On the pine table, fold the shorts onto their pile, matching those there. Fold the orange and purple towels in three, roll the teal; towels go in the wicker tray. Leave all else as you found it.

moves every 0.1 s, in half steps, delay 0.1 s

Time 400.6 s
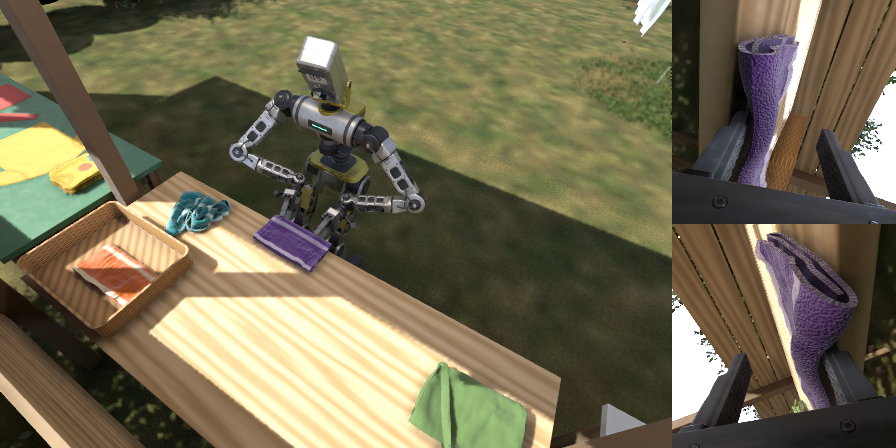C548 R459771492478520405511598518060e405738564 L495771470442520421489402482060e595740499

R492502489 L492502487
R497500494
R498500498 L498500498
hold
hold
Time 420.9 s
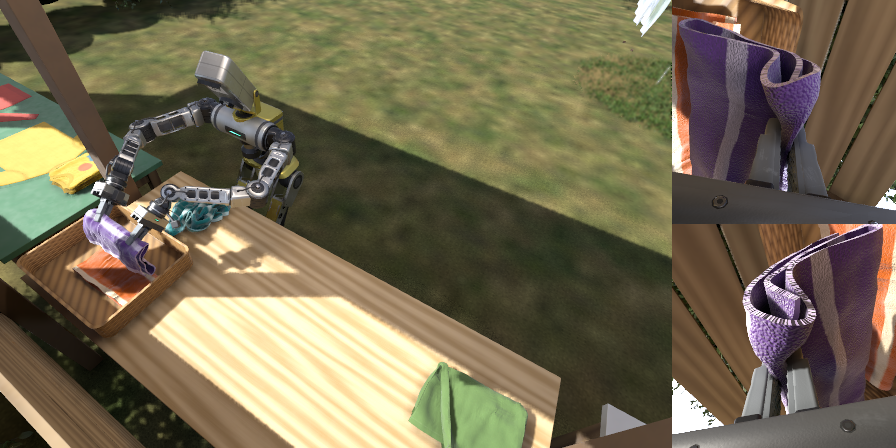C548 R303734446481540410522591536007e303722565 L338734423445542428478409464008e436723482

R469504454483500510500 L471504453483500510500
R472506455483500510500 L472506455483500510500
R472512455485500508500 L474512455485500508500
R474516457487500508500 L474514457487500508500
R476522461489502508500 L476518461489500508500
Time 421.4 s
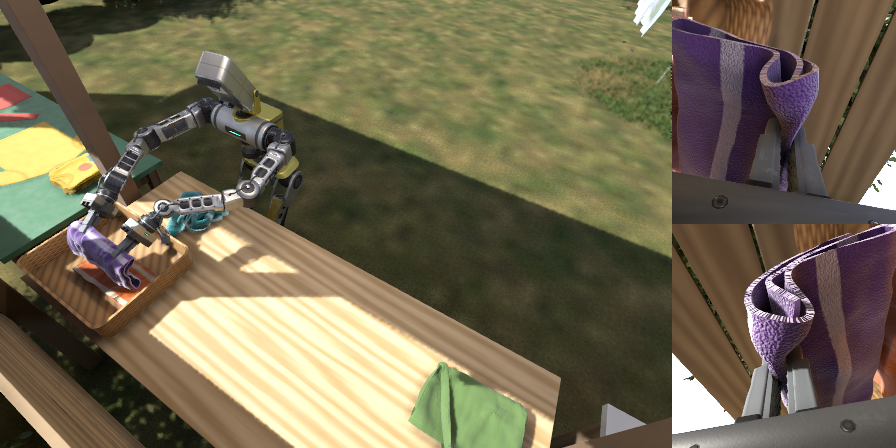C548 R296736435479527406515596524007e309724559 L331736412443528423485404476008e428726485

R481526464491500505500 L479522467489500506500
R488528473492500503500 L484520474491500505500
R485510482492502503500e538486470 L488516484
R489502491496502503500e526482480 L495506491
Re511488492 L500500498498500500500
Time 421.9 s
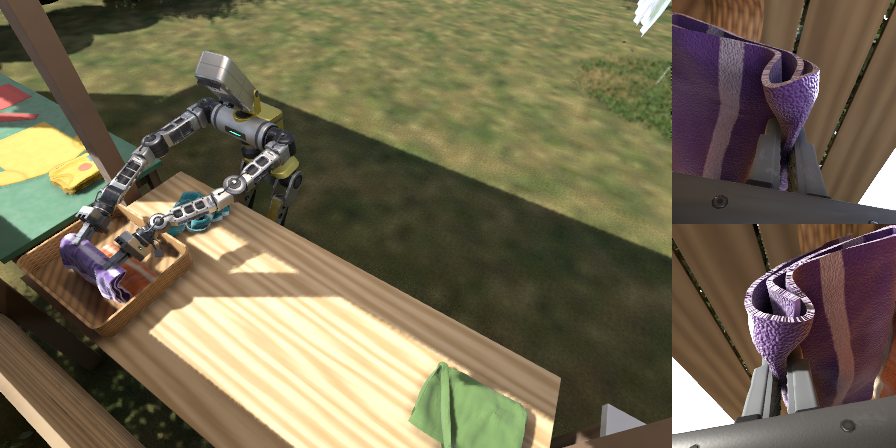C548 R291742427477518404510598516007e322723548 L326741404441519422490402484008e413726494

hold
hold
hold
hold
hold
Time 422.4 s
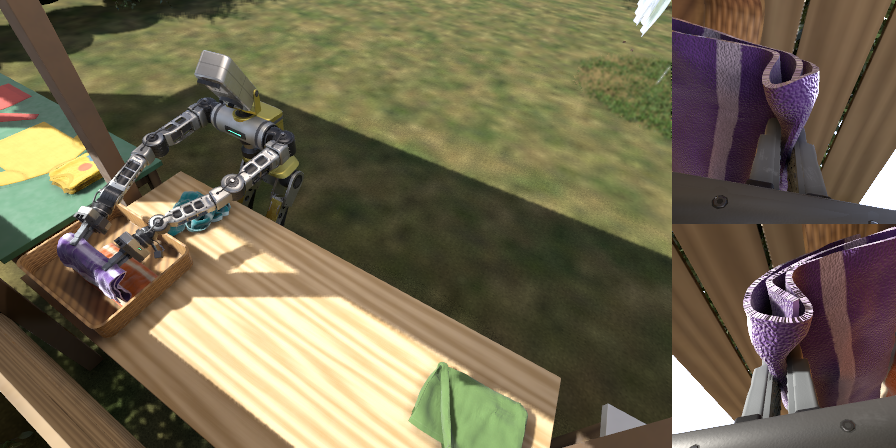C548 R290741427477518404510598516007e322723548 L326741404441519421490402484008e414726493

hold
hold
hold
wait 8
R500504502500500500500 L500506500502500500500
R503512504504500497500 L501512504504500497500
